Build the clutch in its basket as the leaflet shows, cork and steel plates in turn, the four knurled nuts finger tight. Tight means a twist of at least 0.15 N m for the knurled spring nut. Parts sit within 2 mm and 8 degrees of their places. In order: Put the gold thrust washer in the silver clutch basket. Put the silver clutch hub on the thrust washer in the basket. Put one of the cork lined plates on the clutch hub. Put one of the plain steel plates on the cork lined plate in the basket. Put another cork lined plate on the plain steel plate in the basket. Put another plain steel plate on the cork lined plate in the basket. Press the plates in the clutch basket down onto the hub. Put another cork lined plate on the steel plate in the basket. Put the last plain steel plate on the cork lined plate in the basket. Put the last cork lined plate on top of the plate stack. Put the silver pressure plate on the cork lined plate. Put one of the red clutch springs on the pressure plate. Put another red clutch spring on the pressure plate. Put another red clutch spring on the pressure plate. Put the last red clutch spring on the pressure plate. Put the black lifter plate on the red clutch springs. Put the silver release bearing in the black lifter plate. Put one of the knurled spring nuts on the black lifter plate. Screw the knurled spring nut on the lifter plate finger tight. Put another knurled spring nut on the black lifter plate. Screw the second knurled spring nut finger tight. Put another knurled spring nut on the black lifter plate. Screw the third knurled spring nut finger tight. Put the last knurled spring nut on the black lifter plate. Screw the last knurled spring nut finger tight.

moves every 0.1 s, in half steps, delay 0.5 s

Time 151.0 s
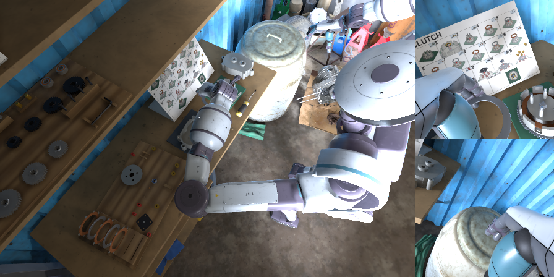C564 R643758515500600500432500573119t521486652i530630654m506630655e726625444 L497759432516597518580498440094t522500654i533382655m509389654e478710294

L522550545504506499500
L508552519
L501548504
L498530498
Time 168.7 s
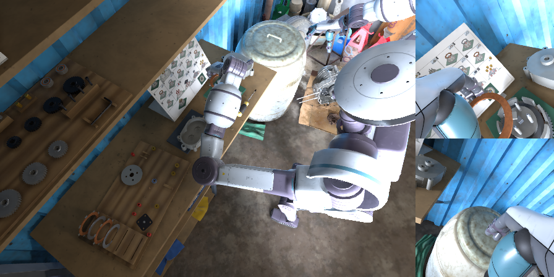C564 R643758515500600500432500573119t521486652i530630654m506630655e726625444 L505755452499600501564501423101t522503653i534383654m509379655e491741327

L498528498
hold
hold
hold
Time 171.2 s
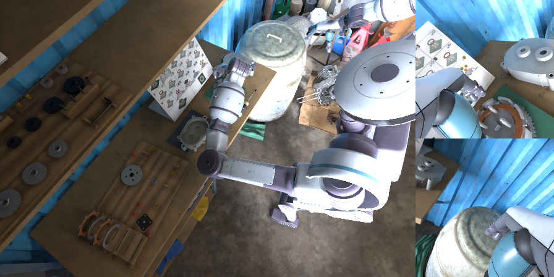C564 R643758515500600500432500573119t521486652i530630654m506630655e726625444 L512770462496600496555499416119t521514652i533372654m509370655e495745335

L452490415519468491500e501526404
L447492410519468491500e504522398
L442494403519470491500e507520393
L443496401517472491500e512520390
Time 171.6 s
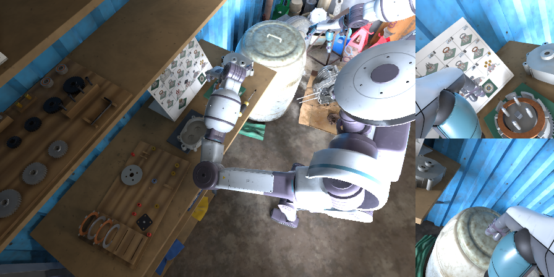C564 R643758515500600500432500573119t521486652i530630654m506630655e726625444 L503760448500600504565503424119t521514652i533372654m509370655e491745321

L443498401517472491500e518516389
L441500401515472491500e523510390
L443502401515474491500e525508392
L443502401515474491500e527504393
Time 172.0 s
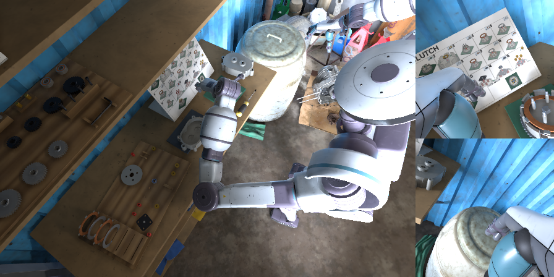C564 R643758515500600500432500573119t521486652i530630654m506630655e726625444 L493757431504598518581507441119t521514652i533372654m509370655e491751300

L441502401515474491500e532498395
L441502401515476493500e536492396
L443502401515476493500e538488397
L445502400515474493500e541486401
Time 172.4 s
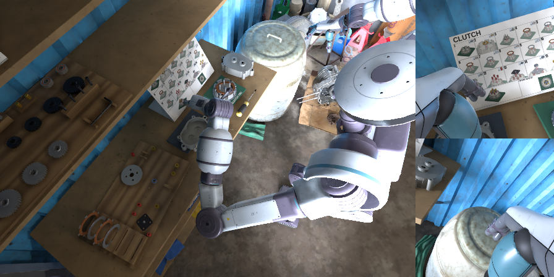C564 R643758515500600500432500573119t521486652i530630654m506630655e727626444 L481756411506595531591508460119t521514652i533372654m509370655e494754277

L443500401515474493500e544480405
L443502401515474493500e544474409
L443504401515476495500e547470410
L446504402514476499500e549468414
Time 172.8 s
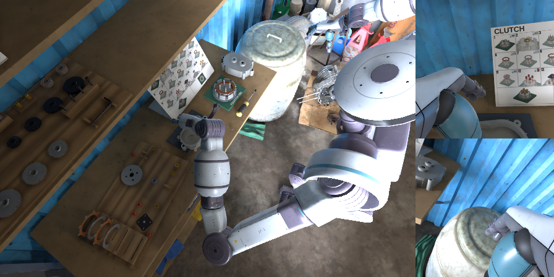C564 R643758515500600500432500573119t521486652i530630654m506630655e726625444 L469756391505590543597505478119t521514652i533372654m509370655e501754255

L446502402513474504500e550466418
L446502402514474508500e553462421
L448504402514474510500e553460425
L446502402514474512500e551456432
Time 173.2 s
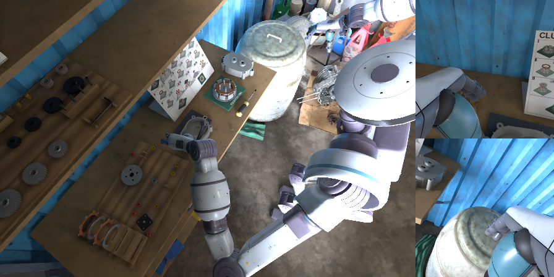C564 R643758515500600500432500573119t521486652i530630654m506630655e726625444 L458756373501585552600502494119t521514652i533372654m509370655e510750234

L446502402514474512500
L448502402514474510500
L448504404514474510500
L446504404514474510500e538462461
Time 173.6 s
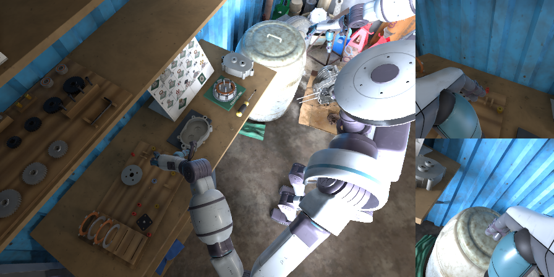C564 R643758515500600500432500573119t521486652i530630654m506630655e726625444 L445757351490579561599502514119t521514652i533372654m509370655e520743217

L446504404514474510500e533468468
L446504404514472512500e532486476
L448510404516470511500
L448508404516470511500
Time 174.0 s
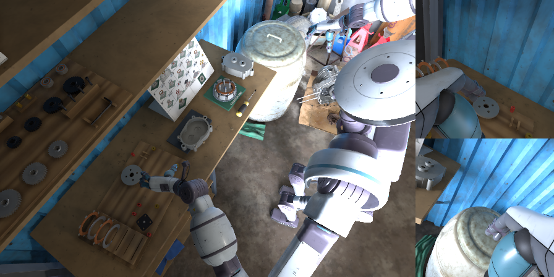C564 R643758515500600500432500573119t521486652i530630654m506630655e726625444 L434757333475572565595506530119t521514652i533372654m509370655e530733204

L449512408516468511500e535570504
L449514412517466513500e533588516
L453520419519466513500e531600527
L458520424517466513500e527602536
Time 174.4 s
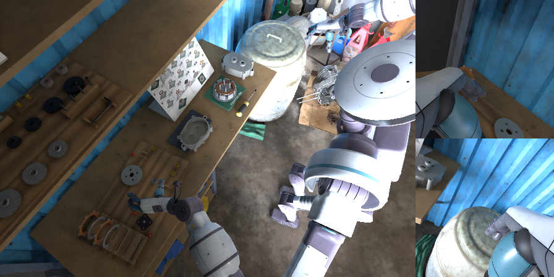C564 R643758515500600500432500573119t521486652i530630654m506630655e726626444 L421757311456561566586508550119t521514652i533372654m509370655e538726197

L458526428516468511500e521594539
L456530429514472512500e516584542
L456544429512476510500e514578544
L461558434512478508500e513576547
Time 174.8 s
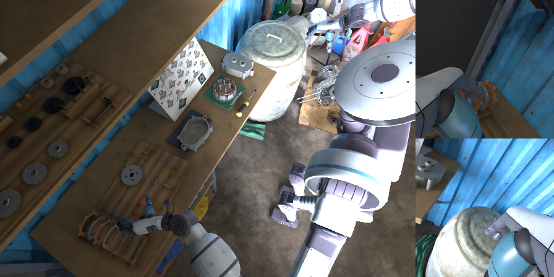C564 R643758515500600500432500573119t521486652i530630654m506630655e726625444 L410759291438549561573507568119t521514652i533372654m509370655e545737197

L471560454510482508500e511574549
L484554479507486507500e511566549
L495534495505490503500e506544535
hold
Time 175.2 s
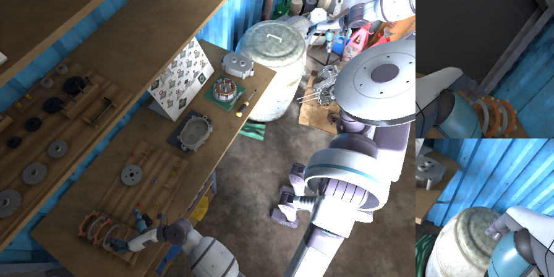C564 R643758515500600500432500573119t521486652i530630654m506630655e726625444 L400763275423537551556504583119t521514652i533372654m509370655e549754203

hold
L500500502
hold
hold
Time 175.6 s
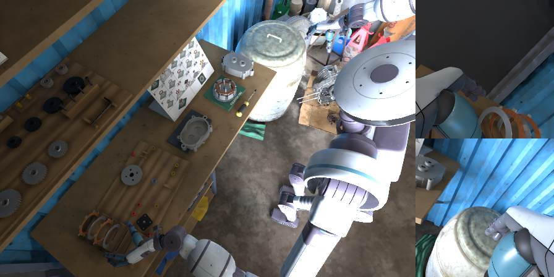C564 R643758515500600500432500573119t521486652i530630654m506630655e726625444 L393774264415530544546500589119t521514652i533372654m509370655e552768212

L483510509
L468518516
L459522520e468516534
L461520519e469512532
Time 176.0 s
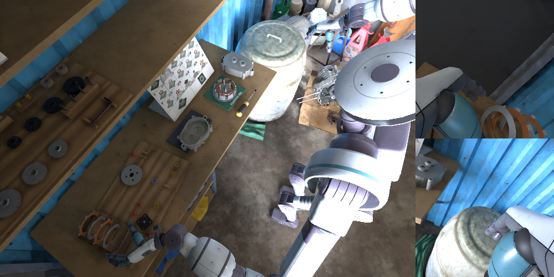C564 R643758515500600500432500573119t521486652i530630654m506630655e726625444 L393775264414529542544500590119t521514652i533372654m509370655e552770214

L462516517e471510530
L470512516e474508527
L481506509
hold
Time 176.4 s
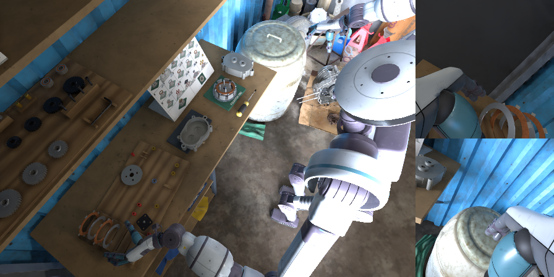C564 R643758515500600500432500573119t521486652i530630654m506630655e726625444 L390777266414529542544500590119t521514652i533372654m509370655e550772217

hold
Li500498499
Lt500498501i500499500m500502500
Lt500495502i501500500m500505500
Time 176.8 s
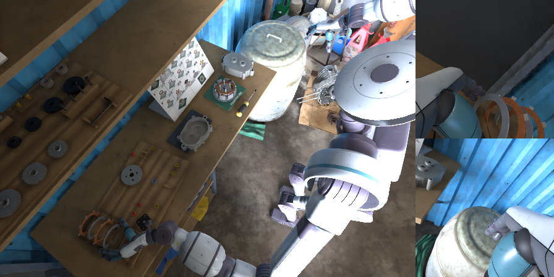C564 R643758515500600500432500573119t521486652i530630654m506630655e726625444 L382781270414529542544500590119t521514652i533372654m509370655e543774223

Li500499500
Lt500495501m500505500
Lt500495500m500505500
Lt500495500m500505500
Lt500495500m500505500
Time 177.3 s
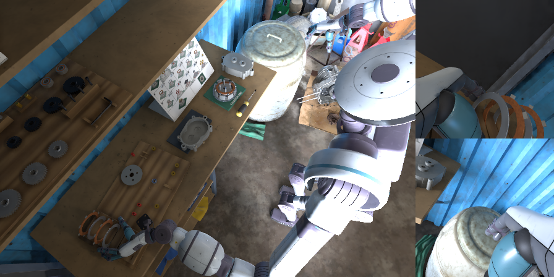C564 R643758515500600500432500573119t521486652i530630654m506630655e726625444 L381781270414529542544500590119t521514652i533372654m509370655e543775224

Lt500495500m500505500
Lt500495500m500505500
Lt500499500m500501500
Lt500496501i500502501m500501500
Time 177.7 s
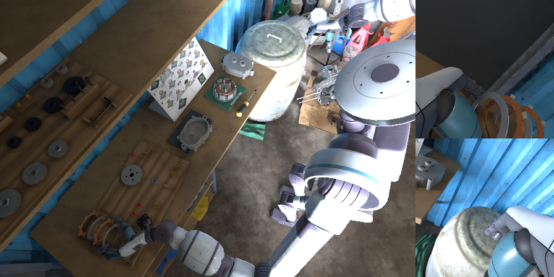C564 R643758515500600500432500573119t521486652i530630654m506630655e726625444 L381781270414529542544500590114t522508653i534372654m509376654e543775224

Lt500492501i500504501m500503500
Lt500488501i500505501m500505500
L500494500
L500486500t500489501i500504501m500508500
L500472498
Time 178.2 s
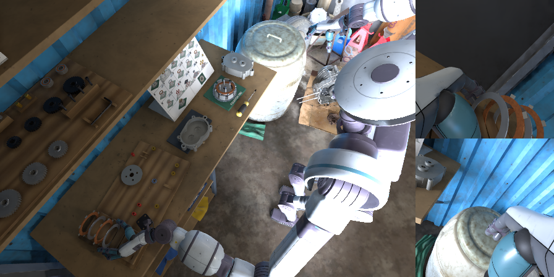C564 R643758515500600500432500573119t521486652i530630654m506630655e726625444 L381781270414529542544500590104t522502653i533373654m509382654e543775224

L502464500i500504501
L502460500e491480483
L500462500e491478483
L500474500t500490500i499506501
Li499509501m500502500
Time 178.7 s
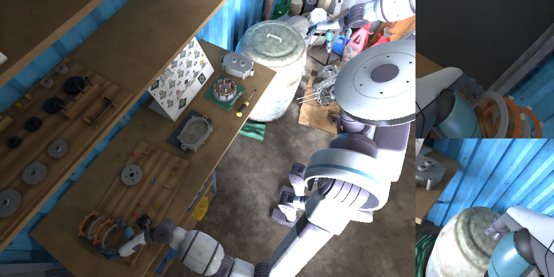C564 R643758515500600500432500573119t521486652i530630654m506630655e726625444 L381779270414529542544500590100t522499653i534375655m509382654e543774224

hold
hold
L500478502498504500500
L506456509498506498500t502490501i500506502m500502500
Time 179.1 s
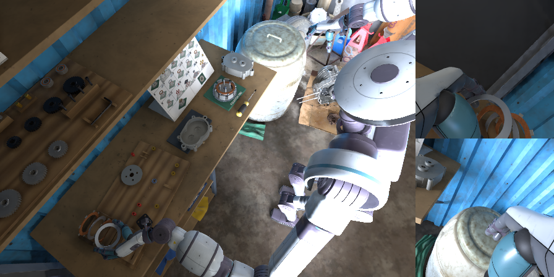C564 R643758515500600500432500573119t521486652i530630654m506630655e726625444 L381771270414529542544500590095t521497654i534374655m509389654e541771221

L525440534495510497500e494458467
L544446561495516495500e497456464
L552458574493520495500e501456463
L553472578491524494500e499454464
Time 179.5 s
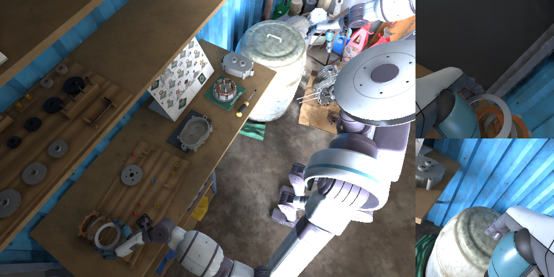C564 R643758515500600500432500573119t521486652i530630654m506630655e726625444 L381771270414529542544500590093t520497653i534377654m509389654e541770221

L551480580488530492500e499442460
L554484582488536490500e494430456
L556486585488538488500e491428461
L561492589488536488500e486434470
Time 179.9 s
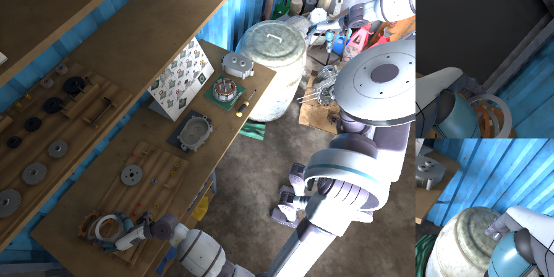C564 R643758515500600500432500573119t521486652i530630654m506630655e726625444 L388760279419532548552502586093t521496653i534375655m509389654e540763215

L562490592488534490500e482442481
L562494594488532492500e480454489
L560494595490530492500e475466498
L560498593490528492500e475478507
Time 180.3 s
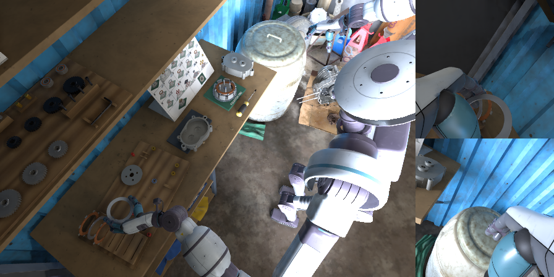C564 R643758515500600500432500573119t521486652i530630654m506630655e726625444 L398756294430539559566505575093t521496653i534375655m509390654e539753208

L560498593490528492500t502491501i498508502e472488513
L562496594490528492500e471498520
L562498596490528492500e468506526
L560496595492526491500e467510532
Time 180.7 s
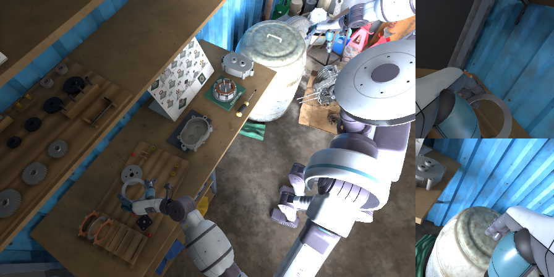C564 R643758515500600500432500573119t521486652i530630654m506630655e727626444 L411755313448549570582506557093t521496653i534375655m509390654e536742204

L560498595492526491500e464516539
L560498595491528494500e463520543
L562498596491528494500e460524550
L560498595491526494500e459524556
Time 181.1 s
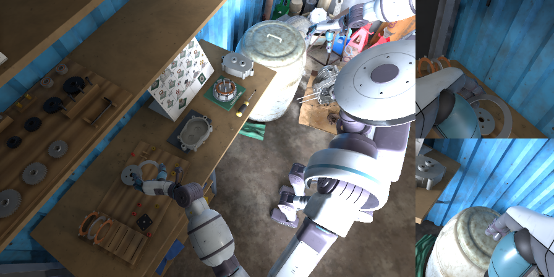C564 R643758515500600500432500573119t521486652i530630654m506630655e726625444 L426755335466558575592504538094t522497654i533375655m509390654e531741207

L560498597491526496500e459526562
L562496596490526500500e459526566
L562498596488526502500e460526570
L562496596488526502500e459524575
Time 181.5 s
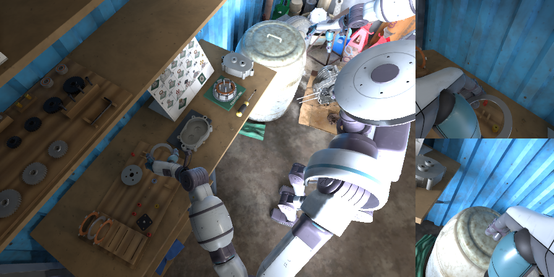C564 R643758515500600500432500573119t521486652i530630654m506630655e726625444 L438755352481563575597501523094t522497654i533375655m509390654e523745215

L562498596491526504500e461522578
L562498596491526504500
L560498597489526504500
L562498596489526504500
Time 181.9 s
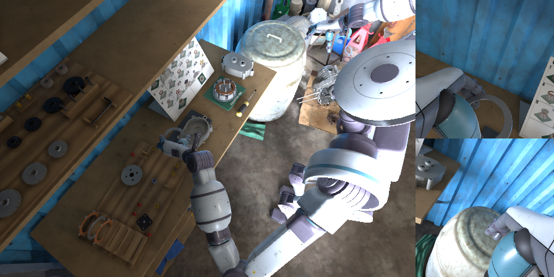C564 R643758515500600500432500573119t521486652i530630654m506630655e726625444 L453755375498569572600500502094t522497654i533375655m509390654e515750228

L562498596489526504500e464506592
L562498596491526504500e464500594
L563496598491528504500e467498598
L563500598488528502500t500490500i500507501m500501500e472498603
